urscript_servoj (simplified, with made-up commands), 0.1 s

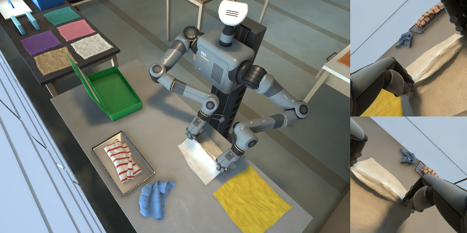R joints 74 10 -86 110 35 -100 112, 393 186 77, 0 0 -100, 100 3 0, 0, tips 15 41 124, 23 46 123, 6 50 126, -13 48 121. L joints -39 55 16 140 44 -58 21, 393 383 53, 0 0 -100, -100 8 0, 0, tips 16 -37 124, 24 -49 124, 6 -47 124, -13 -48 121. Torso joints 630. Base. Camera 904 588 1106, -40 -45 -80, -77 64 3
right: servoj([1.2838, 0.1659, -1.4972, 1.9125, 0.6109, -1.7497, 1.9482])
right: rq_move(255)
right: set_thumb([0.015, 0.041, 0.124])
right: set_index([0.023, 0.046, 0.123])
right: set_middle([0.006, 0.050, 0.126])
right: set_ring([-0.013, 0.048, 0.121])
left: servoj([-0.6727, 0.9670, 0.2740, 2.4417, 0.7670, -1.0141, 0.3596])
left: rq_move(255)
left: set_thumb([0.016, -0.037, 0.124])
left: set_index([0.024, -0.049, 0.124])
left: set_middle([0.006, -0.047, 0.124])
left: set_ring([-0.013, -0.048, 0.121])
set_torso([0.630])
set_base([0.000, 0.000, 0.0000])

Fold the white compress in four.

right: servoj([1.3868, 0.2051, -1.4710, 1.9468, 0.7190, -1.7400, 1.9691])
right: set_thumb([0.021, 0.073, 0.107])
right: set_index([0.022, 0.029, 0.115])
right: set_middle([0.006, 0.038, 0.119])
left: servoj([-0.6701, 0.9919, 0.3560, 2.4781, 0.8408, -1.0715, 0.3695])
left: rq_move(254)
left: set_thumb([0.021, -0.072, 0.107])
left: set_index([0.023, -0.031, 0.115])
left: set_middle([0.006, -0.038, 0.119])
set_torso([0.631])
